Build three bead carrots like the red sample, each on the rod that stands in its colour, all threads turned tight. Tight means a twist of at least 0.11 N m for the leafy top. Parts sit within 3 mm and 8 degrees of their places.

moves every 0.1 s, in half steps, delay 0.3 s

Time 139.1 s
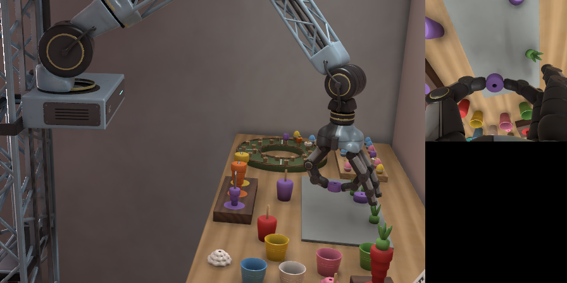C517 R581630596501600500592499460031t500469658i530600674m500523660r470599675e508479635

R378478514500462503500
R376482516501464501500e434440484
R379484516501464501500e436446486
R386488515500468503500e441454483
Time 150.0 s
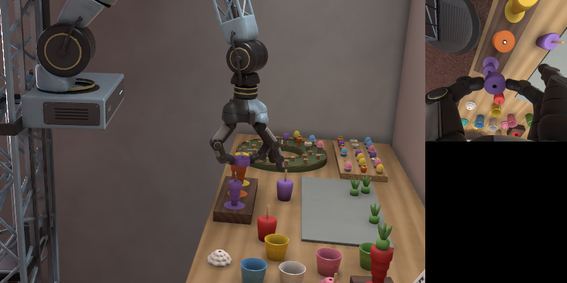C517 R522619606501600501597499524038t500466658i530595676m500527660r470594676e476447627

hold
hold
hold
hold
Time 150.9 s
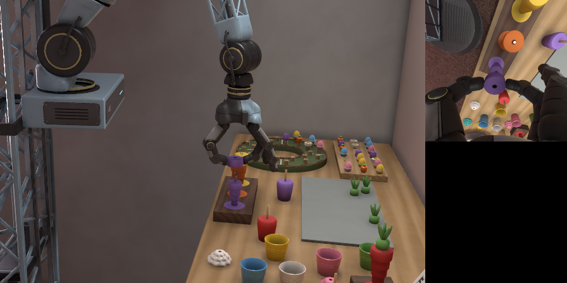C517 R519620605500600500597500523038t500466658i530595676m500527660r470594676e475446626

R501540499
R500538500
R500528500
R497514500
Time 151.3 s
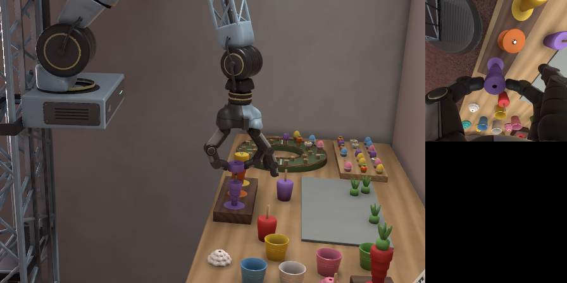C517 R520623605500600500597500523038t500466658i530595676m500527660r470594676e479449625

hold
R500500500
hold
hold
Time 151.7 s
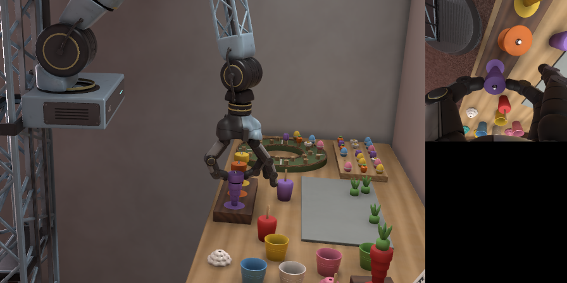C517 R520630604500600500597500523038t500466658i530595676m500527660r470594676e484452622

hold
Rt500503499m500496499
R500502500t500501500m500499500
Rt500499500m500501500
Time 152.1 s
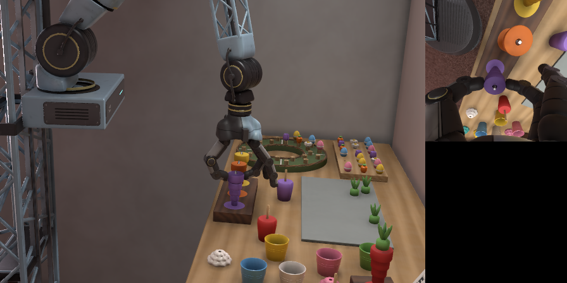C517 R520630604500600500597500523038t500466658i530595676m500527660r470594676e484453622

hold
R500498500t500498500m500501500
R500496500i500502499m500501500r500502499
R500484500t500495503i500505498m500506499r500506498
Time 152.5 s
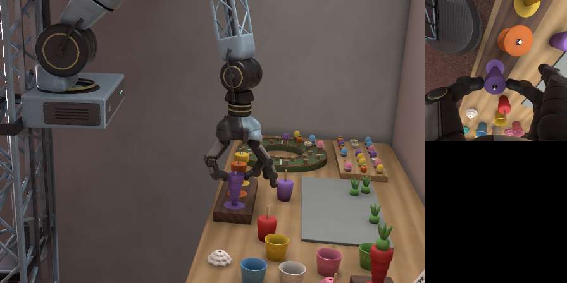C517 R520631605500600500597500523041t500465658i530595676m500529660r470594676e484453622

R499470499t500492509i500515492m500510505r500517491
R500456500t500490513i500517490m500512511r500520489
R499450501t500494509i500516490m500508510r500519488
R500454500t500498504i500514490r500514490
R500462500t500498502i500511492r500509493
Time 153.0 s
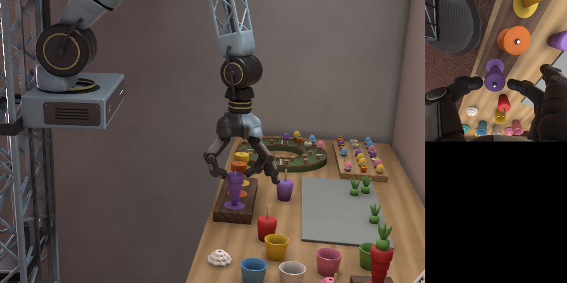C517 R520628604500600500597500523050t500460661i530601673m500534661r470601673e482451623

R501476499t500501499i500508494r500505495
Rt500500499i500504496r500503497
R500498500t500503497r500502498
Rt500502498i500502498r500503497
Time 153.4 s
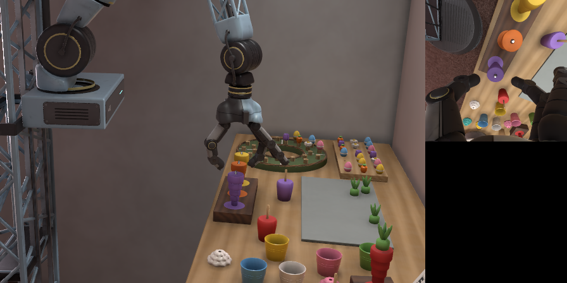C517 R520619605501600500597499523065t500454670i530618662m500542671r470620661e474445626

hold
Rr500505496
hold
Rt500493505i500499501m500507504r500500499
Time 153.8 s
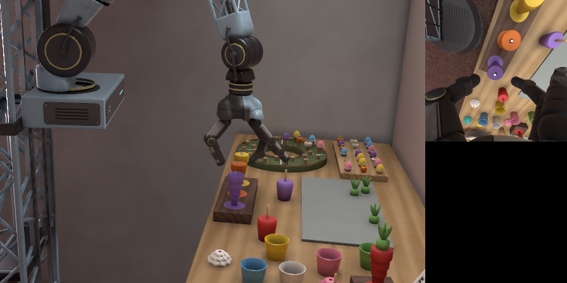C517 R520617604500600500597500523064t500455669i530620661m500542671r470621660e472444626

Rt500477510i500487509m500521508r500486510
Rt500466509i500476515m500532508r500474517
Rt500460503i500477514m500539503r500473517
Ri500480510r500479511
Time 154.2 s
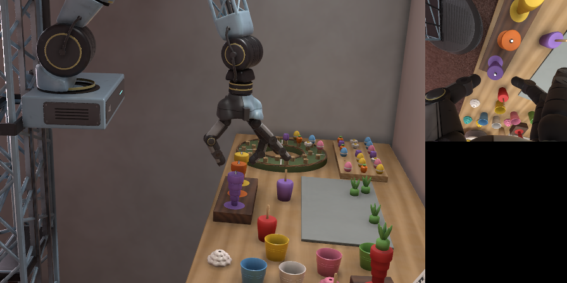C517 R520617604500600500597500523066t500455670i530622659m500544672r470624658e472444626

Rt500483497
Rm500505499r500495502
Ri500498501
Rt500500499i500497501m500499500r500497501
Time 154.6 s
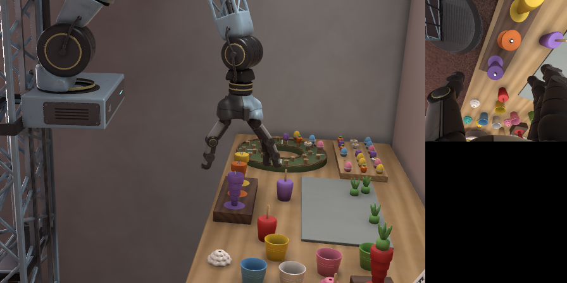C517 R520617604500600500597500523148t500414678i530597675m500586679r470596676e472444626

R500498500t500504500i500494500m500494500r500494500
R503496500t500508500i500491500m500491500r500491500
R510496499t500510500i500490500m500490500r500490500
R520496498t500510500i500490500m500490500r500490500
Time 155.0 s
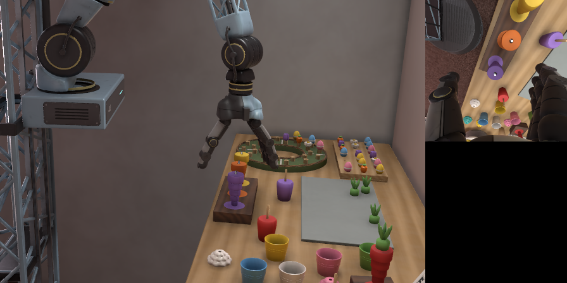C517 R520617604500600500597500523152t500408676i530591678m500591678r470591678e472444626

R533498497t500509500i500490500m500490500r500489500
R545498496t500507500i500490500m500490500r500489500e521514511
R555502495500498500500t500506500i500489500m500490500r500489500e529520511
R564506496t500506500i500489500m500489500r500489500
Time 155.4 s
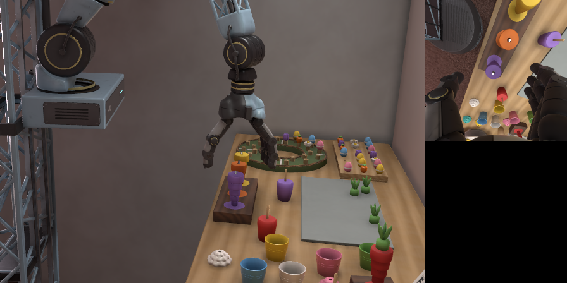C517 R522616604500600500597500523135t500419676i530578679m500578679r470578678e473445627

R568510495t500507500i500489500m500489500r500489500
R570512493t500508500i500489500m500489500r500489500
R568512495500498500500t500509499i500489500m500489500r500489500
R568512495t500509499i500489500m500489500r500488500
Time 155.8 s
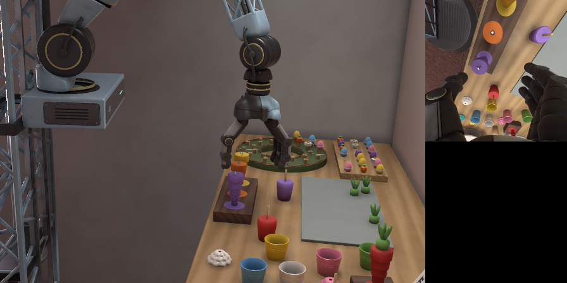C517 R533617603500600500597500524115t500427677i530565678m500565679r470564678e478448629

R568514495t500510500i500489500m500489500r500488500
R568514495t500510500i500488500m500489500r500488500
R567514493501498499500t500511500i500488500m500488500r500489500
R567514493t500510500i500495500m500495500r500495500
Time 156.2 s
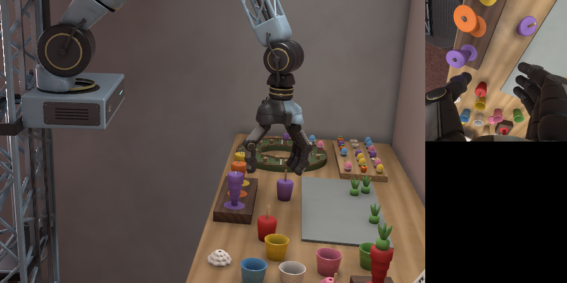C517 R547619602499600500597501525093t500436676i530552678m500552679r470551678e487455629

R567514493t500510500i500495500m500495500r500496500
R568514495t500510500e535538506
R568514495499498499500t500511500
R568514495t500502499i500498499m500497499r500498499
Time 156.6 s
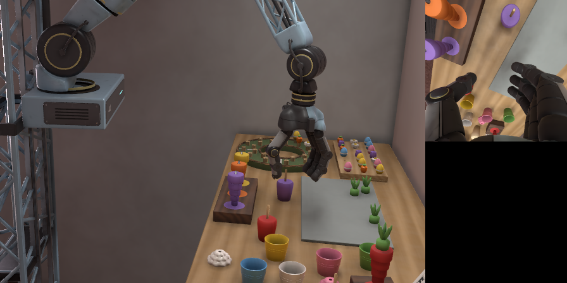C517 R559622601499600500597501526071t500446676i530540678m500540679r470539678e495462628

R567514493t500501500i500500499m500499500r500500499
R565516494t500502500
R567516496t500502500i500500501r500500501
R568516495501498499500t500505499i500498500m500498499r500498500
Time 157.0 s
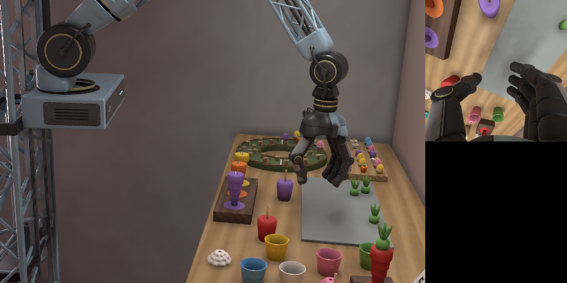C517 R574625599499600500596501527057t500457676i530537678m500537678r470537678e502470629

R567514493t500503500i500500501m500500499r500500501
R567516493500498497500t500502500i500499500m500499500r500499500
R567516493t500501500i500501500m500501500r500501500
R565518494
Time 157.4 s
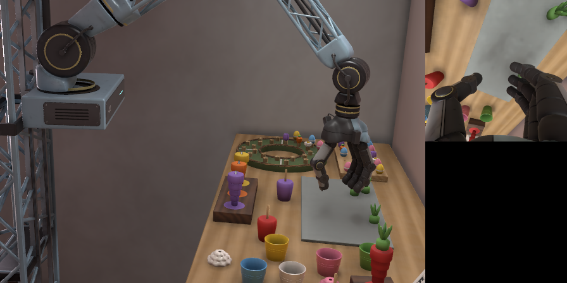C517 R588628598499600500596501527055t500458676i530536678m500537678r470536678e509479627

R560518494
R553516495500498500500
R543514496
R530510497
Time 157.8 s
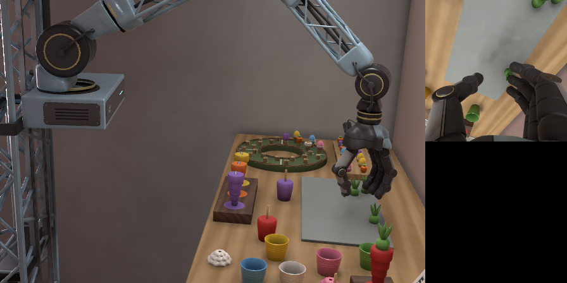C517 R602631597500600500596500528053t500460676i530536678m500536678r470536678e516490625

R514506498e507514505
R507502499
hold
hold
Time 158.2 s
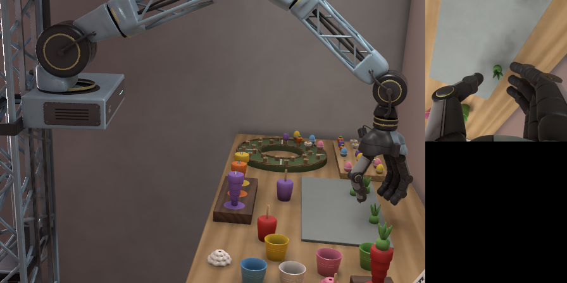C517 R611634596499600500596501529053t500460676i530537678m500536678r470537678e521499624

hold
hold
hold
R497514500t500501500i500498500m500499500r500498500
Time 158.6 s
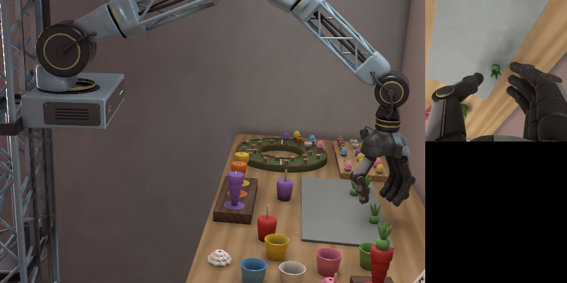C517 R612635596499600500596501529053t500460676i530537678m500536678r470537678e521500625

R497530500t500505500i500495500m500495500r500495500
R497546500t500508500i500491500m500492500r500491500
R497550500t500511500i500489500m500489500r500489500
R497548500t500512500i500488500m500489500r500489500
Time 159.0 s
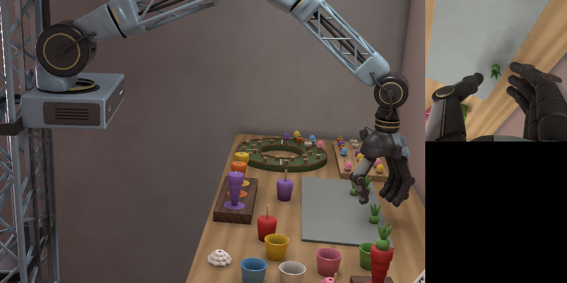C517 R611636596500600500596500529052t500461676i530536678m500536678r470536678e521500625

R499538499t500512500i500494500m500489500r500490500
R500524500t500505500i500495500m500495500r500495500
R500514500t500505500i500496500m500496500r500496500
Rt500502499i500498499m500499499r500499499
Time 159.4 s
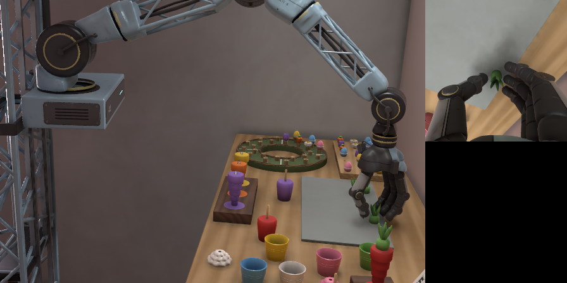C517 R611646596499600500596501529029t500472676i530524678m500524678r470524678e524505624

Rt500506498i500497499m500497499r500498499
Rt500510496i500496498m500494498r500496498
Rt500510496
Rt500510497i500497499m500492498r500496499
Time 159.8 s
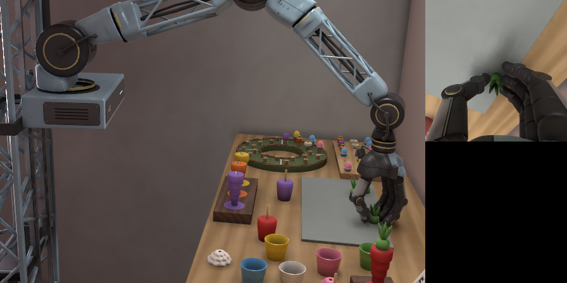C517 R611649596499600500596500529023t500476676i530520678m500522678r470519678e525508623

Rt500508498
Rm500490497
Ri500499500m500489497r500499500
Ri500499500r500499500
